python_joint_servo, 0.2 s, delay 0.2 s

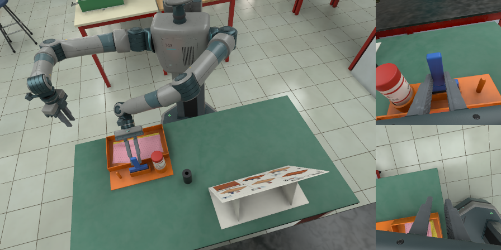R joints 106 73 -93 99 -83 102 -63, 536 -522 208, 0 0 -100, -100 0 0, 26. L joints 98 -20 -116 77 -125 91 -58, 689 -176 111, 78 27 -57, 33 -95 0, 25. Torso joints 639. Base. Camera 1145 173 1096, -57 -10 -82, -9 99 -6
right.servo_j([1.854, 1.267, -1.618, 1.728, -1.456, 1.772, -1.104])
right.gripper.move(0.026)
left.servo_j([1.718, -0.347, -2.018, 1.341, -2.183, 1.586, -1.007])
left.gripper.move(0.025)
torso.move(0.639)
base.move(0.000, 0.000, 0.000)

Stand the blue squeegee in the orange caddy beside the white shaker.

left.servo_j([1.678, -0.359, -2.051, 1.321, -2.207, 1.569, -0.986])
left.gripper.move(0.015)
